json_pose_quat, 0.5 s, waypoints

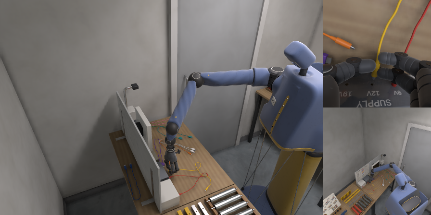R 858 62 38, 0 20 -98, -45 88 17, 2, tips 0 -14 157, 15 11 159, -15 10 160. Base. Camera 956 1218 1389, -3 -83 -56, -100 6 -3
{"arm": {"position": [0.858, 0.062, 0.038], "rotation": [0.024, -0.230, 0.968, 0.096], "gripper": 0.002, "thumb": [0.000, -0.014, 0.157], "index": [0.015, 0.011, 0.159], "middle": [-0.015, 0.010, 0.160]}, "base": [0.000, 0.000, 0.000]}

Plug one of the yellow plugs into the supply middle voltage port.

{"arm": {"position": [0.870, 0.066, 0.037], "rotation": [0.013, -0.246, 0.966, 0.075], "gripper": 0.000, "thumb": [0.000, 0.001, 0.148], "index": [0.015, -0.001, 0.152], "middle": [-0.015, -0.003, 0.152]}}
